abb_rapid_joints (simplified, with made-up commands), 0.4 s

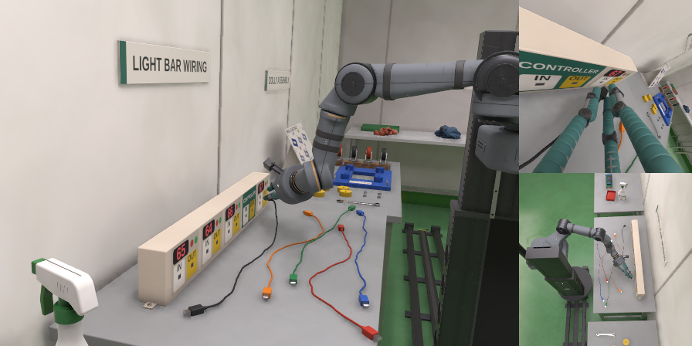R joints 40 64 87 81 61 -67 100, -124 -630 86, -72 -57 -40, -31 -24 92, 20. Torso joints 815. Base. Camera 1197 -297 442, -94 -27 -21, -28 96 4
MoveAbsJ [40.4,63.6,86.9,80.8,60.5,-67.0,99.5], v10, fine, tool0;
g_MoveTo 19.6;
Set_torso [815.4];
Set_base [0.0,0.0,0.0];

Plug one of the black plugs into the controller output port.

MoveAbsJ [37.8,76.9,84.7,92.0,32.4,-75.0,110.1], v150, fine, tool0;
g_MoveTo 9.7;
Set_base [-0.1,0.0,0.0];
